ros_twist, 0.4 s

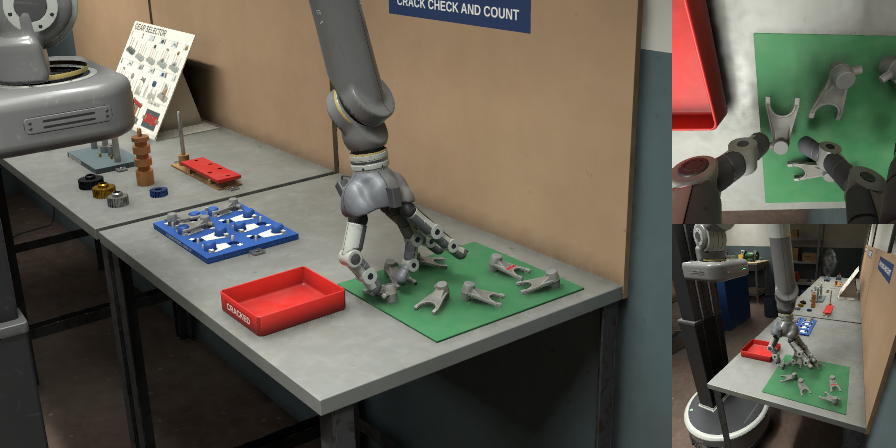R 506 -173 45, 4 -15 -99, 100 0 4, 31, tips 0 -28 176, 30 122 159, 0 26 178, -30 123 159. Base. Camera -252 -1370 652, 46 82 -34, 86 -50 -5

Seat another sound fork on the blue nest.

twist: {linear: {x: 0.000, y: 0.001, z: -0.046}, angular: {x: 0.00, y: -0.02, z: 0.01}}
gripper: {position: 0.019}
thumb: {thumb_x: 0.000, thumb_y: 0.019, thumb_z: 0.000}
index: {index_x: 0.000, index_y: 0.000, index_z: 0.000}
middle: {middle_x: 0.000, middle_y: -0.019, middle_z: 0.000}
ring: {ring_x: 0.000, ring_y: 0.000, ring_z: 0.000}
cmd_vel: {linear: {x: 0.000, y: 0.000}, angular: {z: 0.000}}
